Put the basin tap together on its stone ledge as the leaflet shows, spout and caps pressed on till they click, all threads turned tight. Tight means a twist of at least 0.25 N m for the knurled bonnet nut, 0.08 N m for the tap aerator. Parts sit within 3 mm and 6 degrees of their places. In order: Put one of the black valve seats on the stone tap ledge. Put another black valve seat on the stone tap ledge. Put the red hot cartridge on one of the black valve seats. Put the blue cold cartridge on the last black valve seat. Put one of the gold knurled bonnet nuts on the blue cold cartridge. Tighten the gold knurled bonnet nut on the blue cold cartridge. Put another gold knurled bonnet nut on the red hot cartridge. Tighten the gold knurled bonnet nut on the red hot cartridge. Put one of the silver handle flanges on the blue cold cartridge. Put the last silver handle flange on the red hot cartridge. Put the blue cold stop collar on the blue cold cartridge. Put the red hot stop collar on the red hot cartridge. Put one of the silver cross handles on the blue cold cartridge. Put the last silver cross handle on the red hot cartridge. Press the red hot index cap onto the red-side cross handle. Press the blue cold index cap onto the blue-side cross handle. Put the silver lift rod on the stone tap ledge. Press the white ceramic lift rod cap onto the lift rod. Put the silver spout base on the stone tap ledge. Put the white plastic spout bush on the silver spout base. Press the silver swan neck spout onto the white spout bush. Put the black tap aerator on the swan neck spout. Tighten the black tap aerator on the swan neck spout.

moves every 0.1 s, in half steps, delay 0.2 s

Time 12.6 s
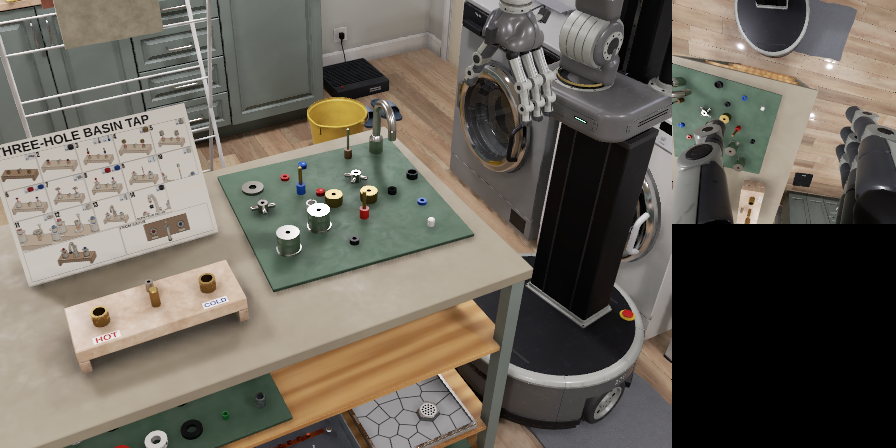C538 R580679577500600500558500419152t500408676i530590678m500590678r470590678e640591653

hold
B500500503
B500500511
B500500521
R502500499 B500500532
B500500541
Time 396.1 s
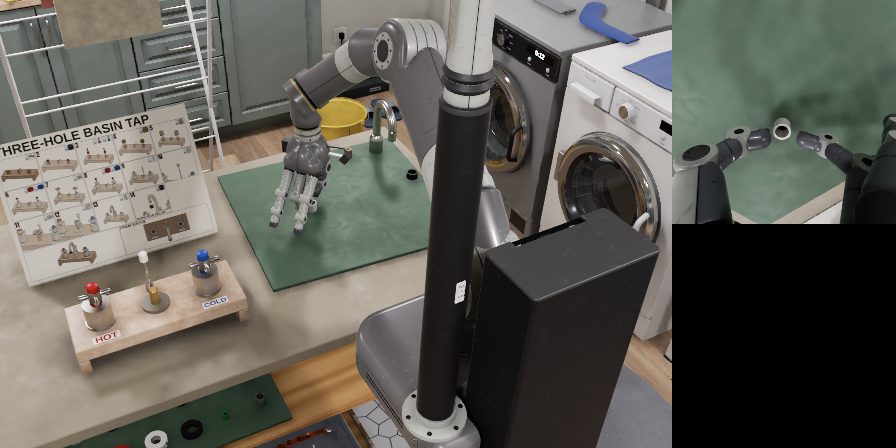C538 R481759598500600500458500409030t500472658i530624657m500525660r470625657e528636531

hold
Rt500505500m500496500
R500500500m500495500
Rt500505500m500495500
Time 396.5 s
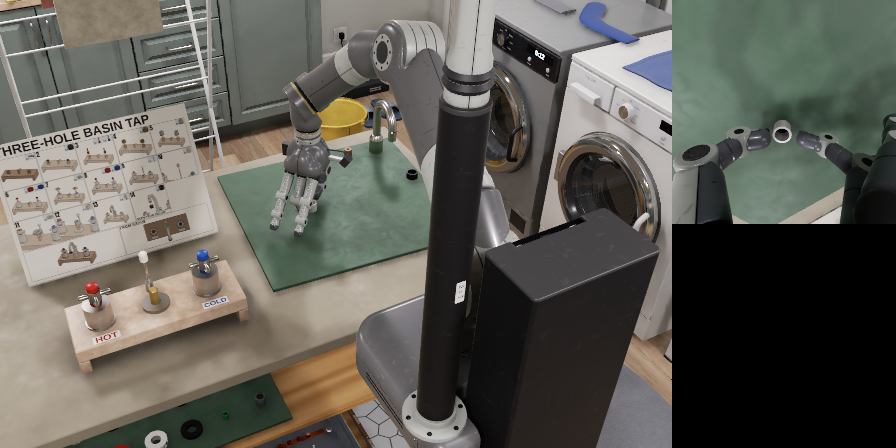C538 R481760598500600500458500409030t500472658i530624657m500525660r470625657e528636531

R502500499t500504500m500495500
Rm500495500
Rt500503500m500495500
R498500501t500503499m500495500
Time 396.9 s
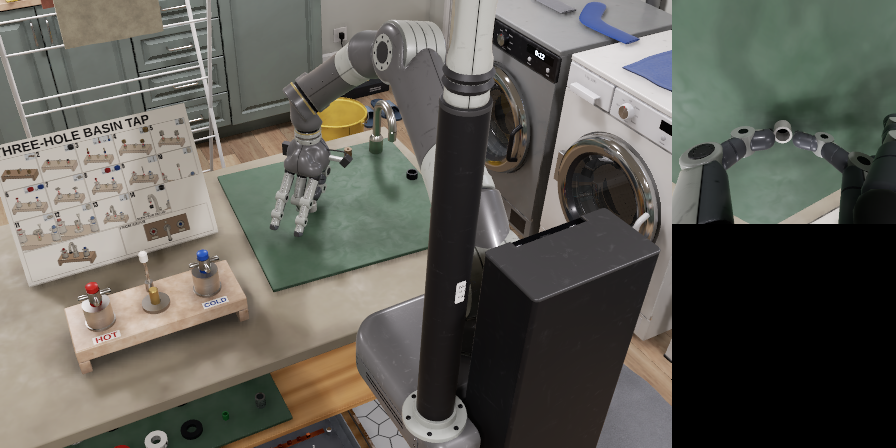C538 R481760598500600500458500409018t500478658i530624657m500519660r470625657e528635531

Rt500502498i500498502m500494497r500498502
Rt500506495i500494505m500488493r500493506
Rt500510493i500493506m500483489
Rt500510494i500492506r500492506
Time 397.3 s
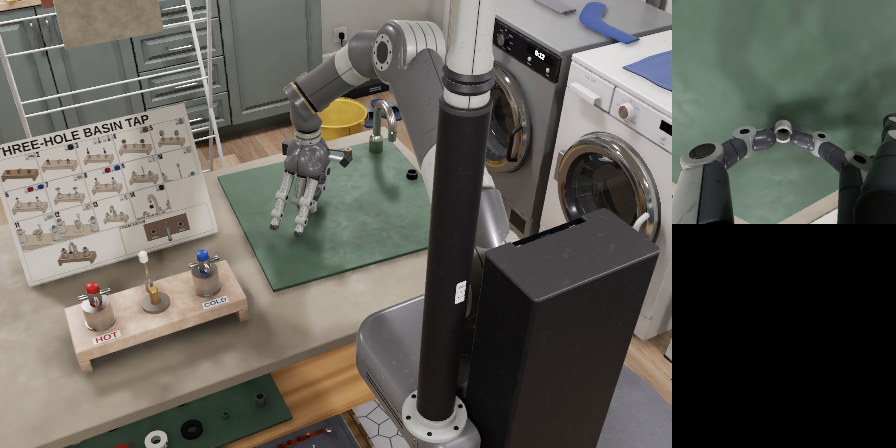C538 R481760598500600500458500409016t500478658i530622659m500517661r470623659e528636531

Rt500512494i500492506m500482490r500492506
Ri500492506r500492506
Ri500492505r500492505
Ri500492505r500492505
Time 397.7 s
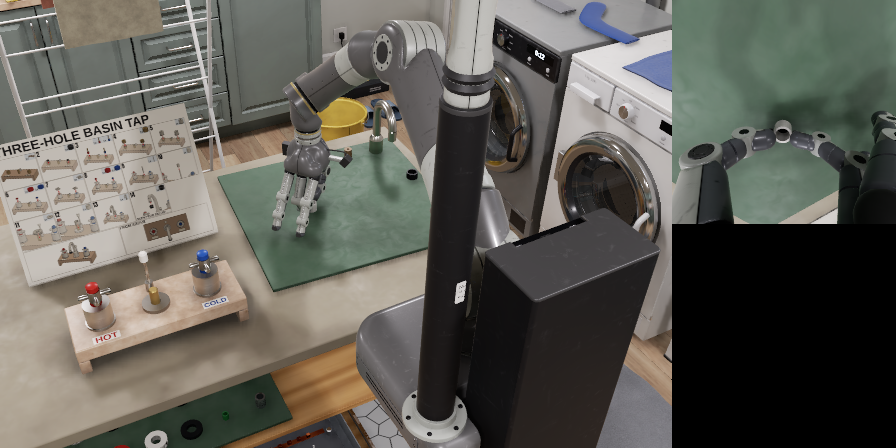C538 R481760598500600500458500409016t500478658i530613666m500517660r470613667e528636531

R499498498i500492505r500492505
R497486495i500492505r500492505
R491470487i500492504r500493504
R473454467500498500500
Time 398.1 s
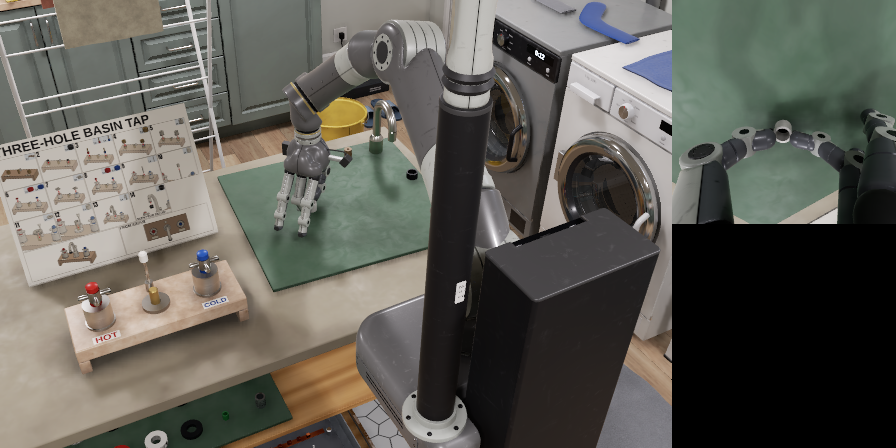C538 R480759598500600500458500409016t500478658i530603672m500517660r470603673e528635530

R455446445500496500500i500495502
R444444432500496500500
R442446429499496498500
R441448427
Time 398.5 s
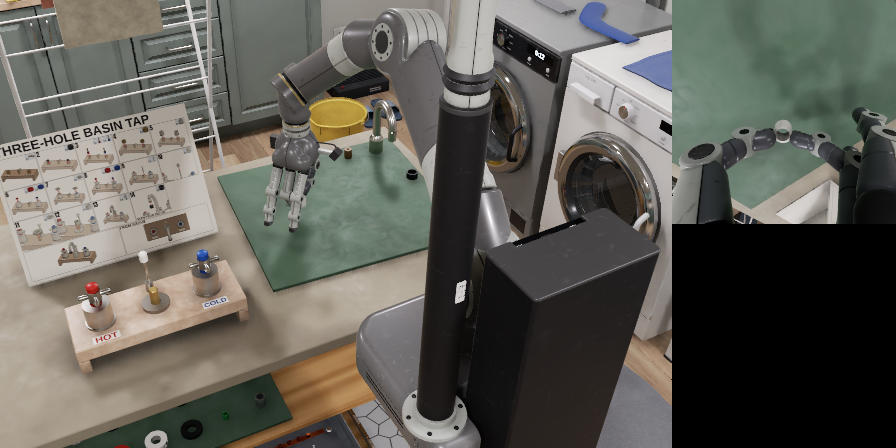C538 R472748587500600501460501408016t500478659i530596675m500517660r470599675e526626523

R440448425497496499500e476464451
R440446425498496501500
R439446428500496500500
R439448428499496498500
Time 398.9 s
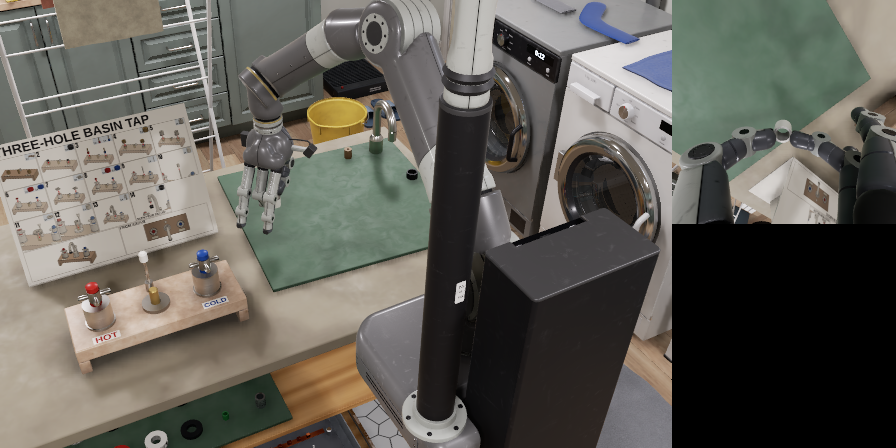C538 R459736570500600500463500407016t500478659i530596676m500517660r470599675e521617512

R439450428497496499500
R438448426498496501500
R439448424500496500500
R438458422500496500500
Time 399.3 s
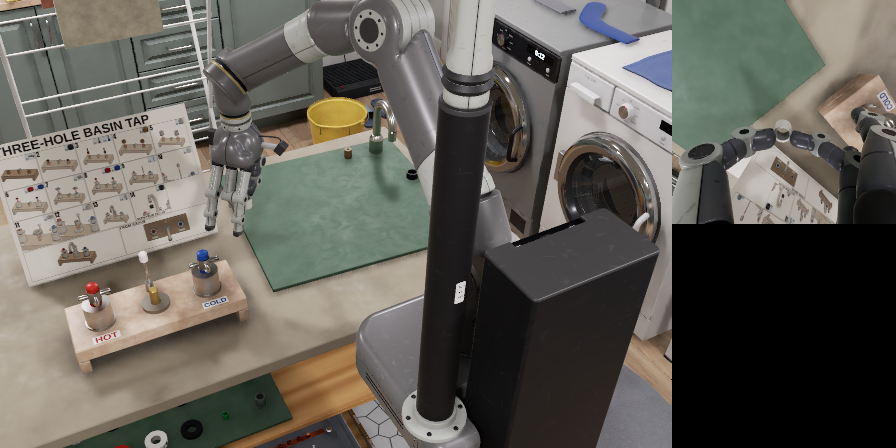C538 R445724554500600500466500406013t500479658i530596676m500515659r470599675e518612502

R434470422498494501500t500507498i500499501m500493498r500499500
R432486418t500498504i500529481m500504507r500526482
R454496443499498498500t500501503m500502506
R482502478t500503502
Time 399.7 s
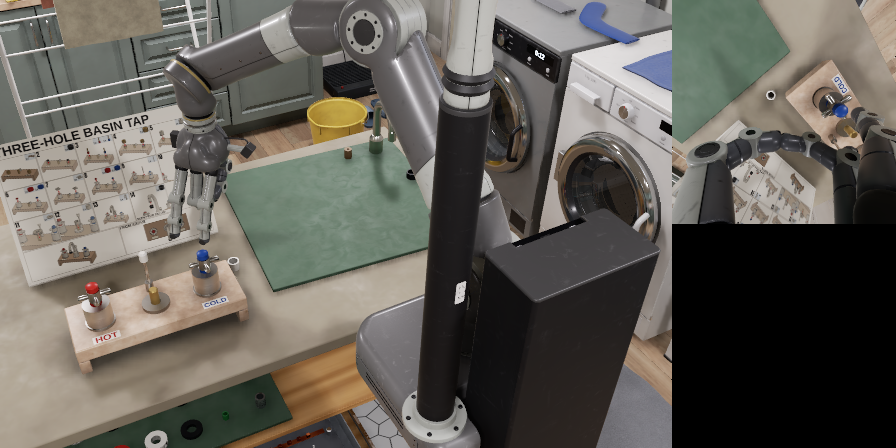C538 R431717536500600500469500405000t500486656i530602673m500505656r470604672e513610496

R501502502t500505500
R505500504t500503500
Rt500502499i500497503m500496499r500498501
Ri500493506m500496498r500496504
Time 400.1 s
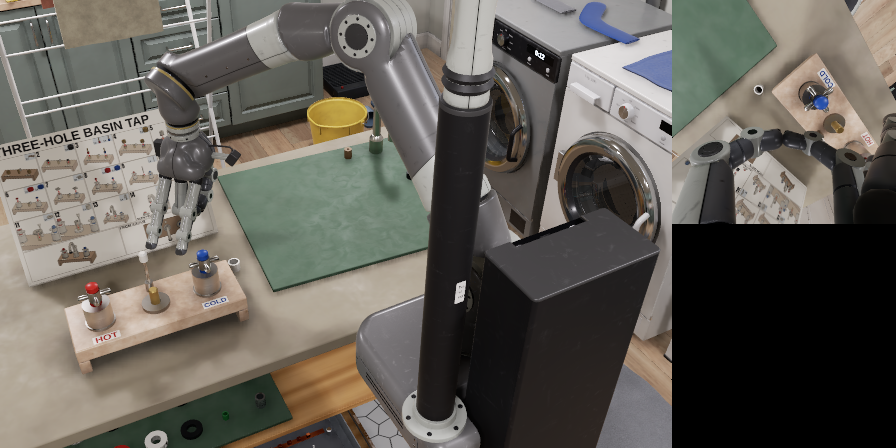C538 R429718534500600500469500405000t500488658i530624657m500508660r470624657e512611495

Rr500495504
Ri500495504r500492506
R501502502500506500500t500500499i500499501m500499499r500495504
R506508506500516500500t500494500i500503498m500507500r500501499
